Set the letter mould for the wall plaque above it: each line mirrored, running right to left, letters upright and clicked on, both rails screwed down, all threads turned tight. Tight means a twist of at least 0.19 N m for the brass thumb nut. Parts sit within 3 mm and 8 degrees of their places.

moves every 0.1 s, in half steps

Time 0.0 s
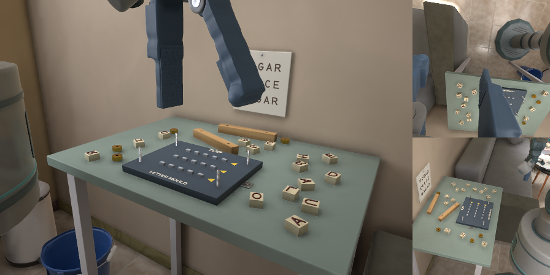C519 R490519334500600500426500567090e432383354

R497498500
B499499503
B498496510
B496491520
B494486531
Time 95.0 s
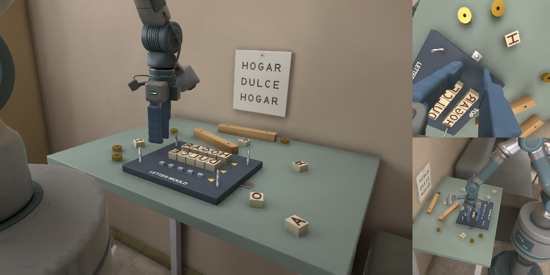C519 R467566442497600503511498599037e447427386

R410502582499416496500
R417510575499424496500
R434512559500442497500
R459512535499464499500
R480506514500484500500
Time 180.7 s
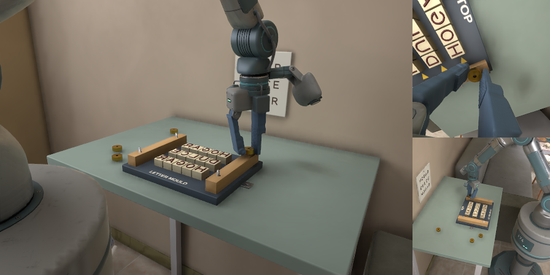C519 R528566417507600502597493522025e475432374

R500498483500624500500
R497498483500620500500
R496498487500588500500
R497498491500552500510
R499498496500522500509
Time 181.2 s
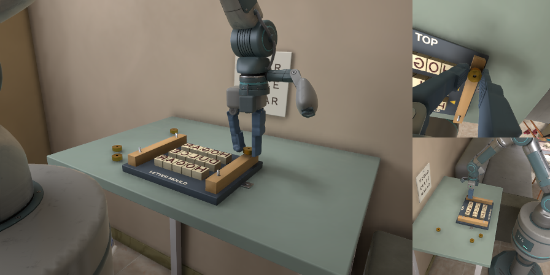C519 R527566415506600497585493448025e475432375

hold
hold
hold
hold
R503496503500452500500
R507496507500404500500
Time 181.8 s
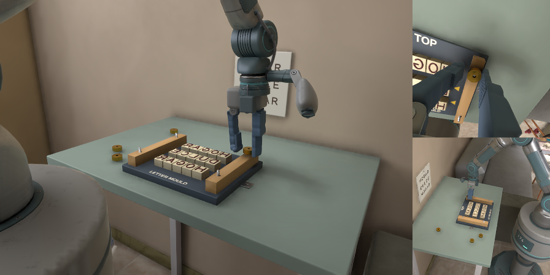C519 R528567415506600497590493456035e475432375

R507496513500376500500
R500496514500376500500
R493496515501376499500
R490496515501376499500
R487498513501376499500
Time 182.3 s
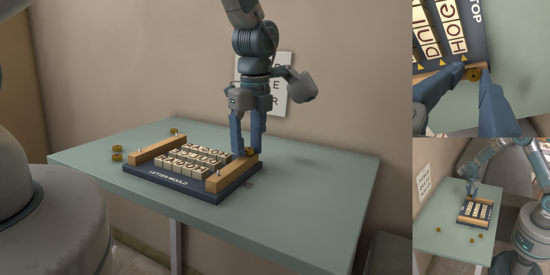C519 R528566419506600504581493559035e475432374

R486498508500376500500
R483498505501376501500
R483496503501376501500
R482498498501376501500
R480498494500376500500
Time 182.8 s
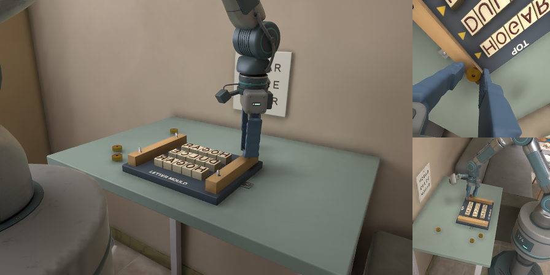C519 R524566421499600507486493599035e476432374

R482498490500376500500
R485496487501376501500
R487496484501376501500
R490498484500376500500
R493498482500376500500
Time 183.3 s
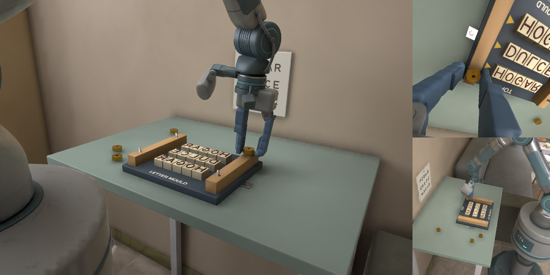C519 R521566418494600503406493533035e476432374

R497498480500376500500
R502496479499376501500
R504498482499376499500
R507498485499376499500
R510498485500376500500
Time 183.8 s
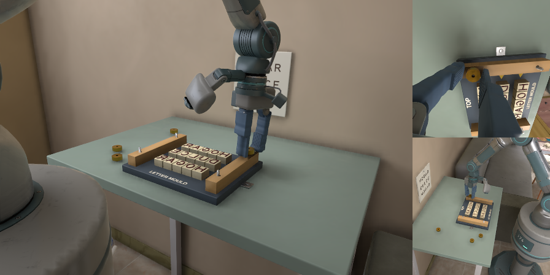C519 R521567414495600495427493432035e476432374

R514496489500376500500
R517496492499376499500
R516496496499376499500
R514498500499382499500
R510498502500414500500
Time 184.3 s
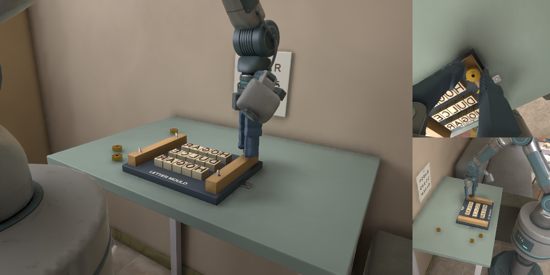C519 R526566413502600493526493404035e476432375

R504498504500450500480
R501496501501478499500
hold
hold
hold
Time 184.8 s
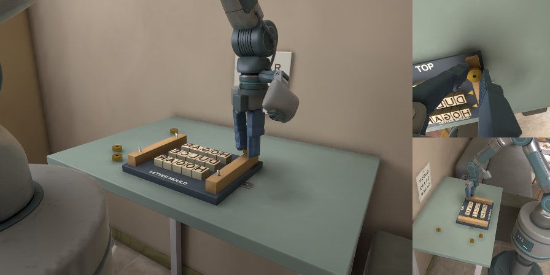C519 R526566413504600494548493412026e475432375

hold
hold
hold
R493498496500550500500
R487498496500598500500
R484498496501624501500
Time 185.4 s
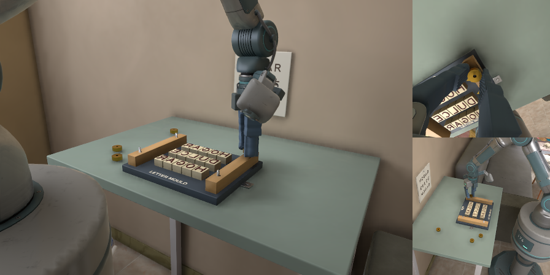C519 R525567413501600492507492401025e476433375

R484498498501624501500
R484498501501624501500
R487498504500618500500
R490498504500592500500
R494498503501562501500
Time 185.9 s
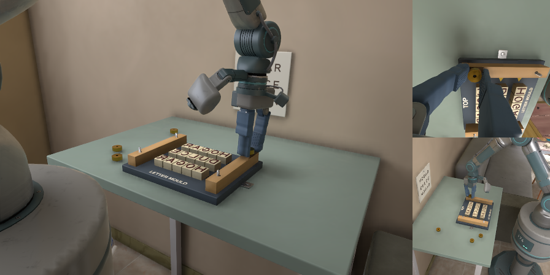C519 R522567414495600495423493436025e476433375

R496498501501544501500
R496498501500540500500
R496498501500540500500
R497498503500546500500
R496498507500574500500
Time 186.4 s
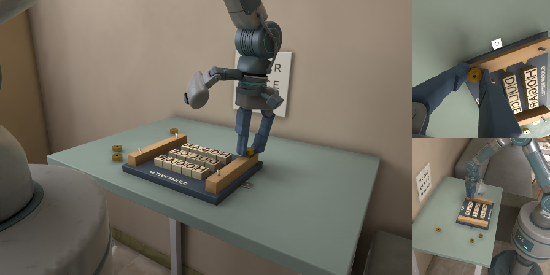C519 R521567416493600498405493471025e476433375

R497498511500602500500
R500498511500620500500
R503498511501624499500
R506498511501624499500
R508498509501624499500
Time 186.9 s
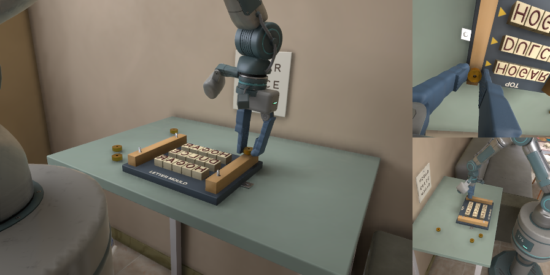C519 R522567419495600504427493568025e476433374

R510498507501624499500
R511498503500618500500
R510498502500590500500
R507498499501562499500
R504498499501544499500
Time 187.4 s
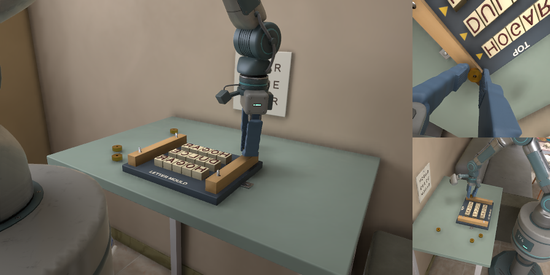C519 R525567420500600507499493600025e476432374

R504498499501540499500
R503498497501540499500
R504498496500546500500
R507498496500574500500
R510498493500604500500
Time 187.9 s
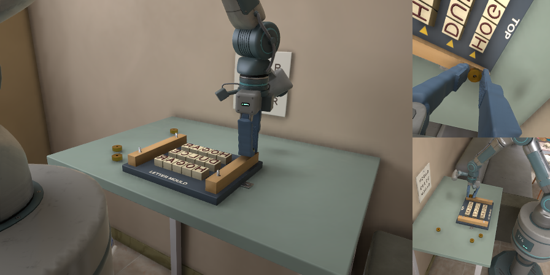C519 R526567420503600506547493588025e476432374

R511498489500620500500
R509498486500622500500
R504498484499624499500
R503498483499624499500
R500498483500624500500
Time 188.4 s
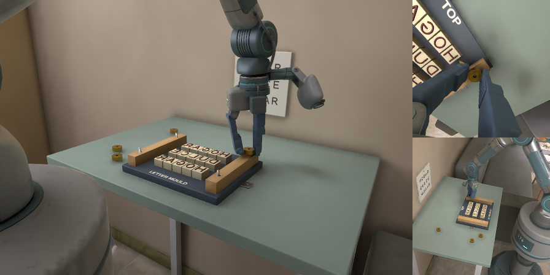C519 R528567417507600500600493500025e475432374

R497498483500618500500
R496498487500588500500
R497498491500552500510
R497498494500522500509
hold
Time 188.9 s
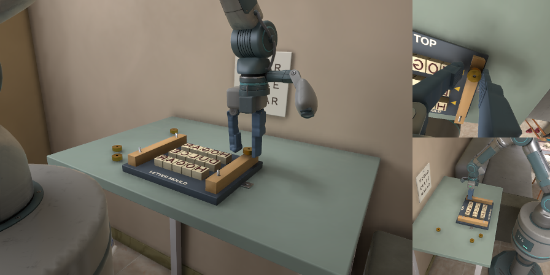C519 R528567415506600496585493448035e475432375

R499496499
hold
R499496499500500500500
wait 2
R503498503500452500500
R507498510500404500500
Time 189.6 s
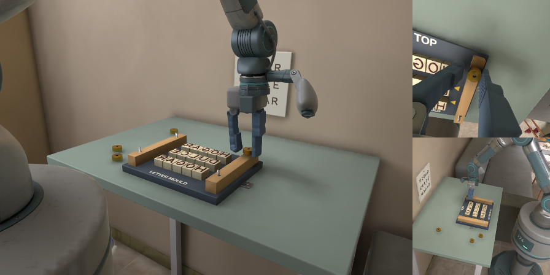C519 R528567415506600497590493457035e475432375

R506496514500376500500
R501496516501376499500
R494496514501376499500
R490498513501376499500
R489498511500376500500
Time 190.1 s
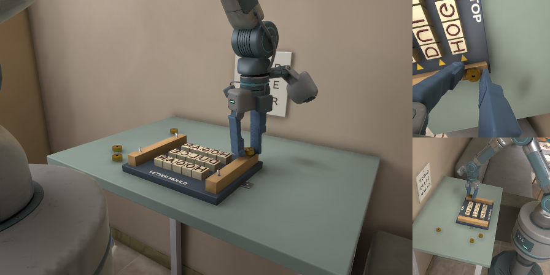C519 R528567419506600504580493559035e475432374

R486498508500376500500
R483496505501376501500
R480496503501376501500
R482496498501376501500
R482498496500376500500
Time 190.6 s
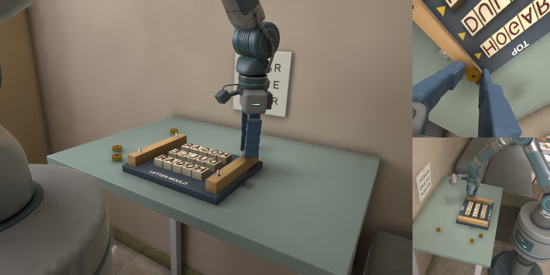C519 R524567421499600507485493599035e476432374

R483498491500376500500
R485498487500376500500
R487498484501376501500
R490496482501376501500
R493496482499376501500
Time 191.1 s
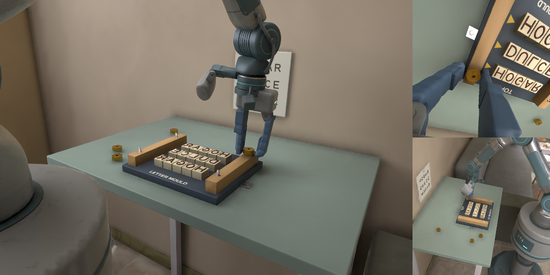C519 R521567418494600503406493533035e476432374

R497496480499376499500
R502498482500376500500
R504498482500376500500
R509498483499376499500
R510498485499376499500
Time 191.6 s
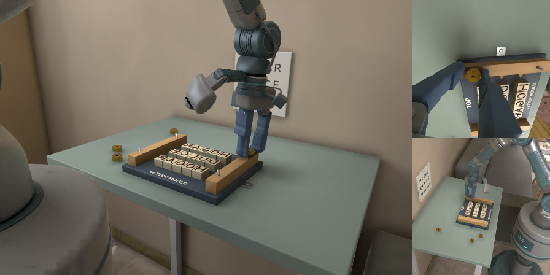C519 R522567414495600496427493432035e476432374

R514496489499376499500
R516496493500376500500
R516498496500376500500
R516498499499382499500
R510498502499414499500
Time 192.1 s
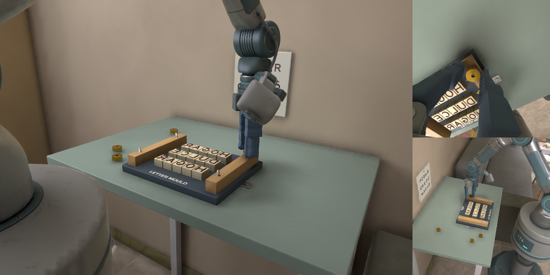C519 R526567412501600493526493404035e476433375

R504496504499450499480
R500498503501478499500
hold
hold
hold
